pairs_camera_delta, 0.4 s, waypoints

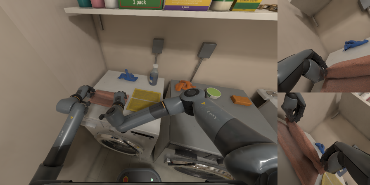R -119 48 644, 13 19 97, -14 -97 21, 0, tips 17 51 118, 24 57 124, 6 57 125, -13 52 121. L -338 5 682, 14 19 97, 14 97 -21, 0, tips 18 -44 120, 25 -59 125, 6 -59 124, -13 -52 121. Base. Head 0 46. Camera 1399, 0 -70 -72

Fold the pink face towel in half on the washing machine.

R: position x=-2 y=+7 z=-2 rotation rx=-0.2 ry=+0.1 rz=+0.0 thumb thumb_x=+3 thumb_y=+16 thumb_z=-9 index index_x=-1 index_y=-15 index_z=-7 middle middle_x=+0 middle_y=-9 middle_z=-4 ring ring_x=+0 ring_y=+1 ring_z=+0 | L: position x=-3 y=+8 z=-2 rotation rx=-0.1 ry=+0.0 rz=+0.0 thumb thumb_x=+3 thumb_y=-21 thumb_z=-11 index index_x=-2 index_y=+18 index_z=-8 middle middle_x=+0 middle_y=+8 middle_z=-4 ring ring_x=+0 ring_y=+0 ring_z=+0 | base forward=+0 left=+0 turn_left=+0.0
